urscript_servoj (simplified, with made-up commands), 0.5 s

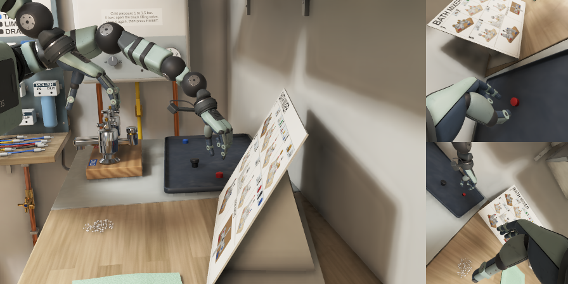R joints 158 51 61 137 73 -9 -7, 403 -211 248, 0 0 -100, 100 0 0, 81, tips 13 -10 103, 18 89 104, 3 90 105, -11 90 102. L joints 108 5 39 57 14 -24 -54, 665 29 66, 0 1 -100, -72 70 0, 16, tips 13 -20 104, 13 -59 105, 5 -36 62, -8 -34 55. Torso joints 765. Base. Camera 663 -1212 433, -1 97 -26, 100 0 -2
right: servoj([2.7536, 0.8873, 1.0596, 2.3917, 1.2763, -0.1642, -0.1286])
right: rq_move(0)
right: set_thumb([0.013, -0.010, 0.103])
right: set_index([0.018, 0.089, 0.104])
right: set_middle([0.003, 0.090, 0.105])
right: set_ring([-0.011, 0.090, 0.102])
left: servoj([1.8825, 0.0829, 0.6740, 0.9973, 0.2483, -0.4246, -0.9506])
left: rq_move(205)
left: set_thumb([0.013, -0.020, 0.104])
left: set_index([0.013, -0.059, 0.105])
left: set_middle([0.005, -0.036, 0.062])
left: set_ring([-0.008, -0.034, 0.055])
set_torso([0.765])
set_base([0.000, 0.000, 0.0000])

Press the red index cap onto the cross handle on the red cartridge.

left: servoj([1.8311, 0.0466, 0.6685, 0.9219, 0.2596, -0.4063, -0.9209])
left: rq_move(206)
left: set_thumb([0.013, -0.019, 0.104])
left: set_ring([-0.009, -0.034, 0.055])
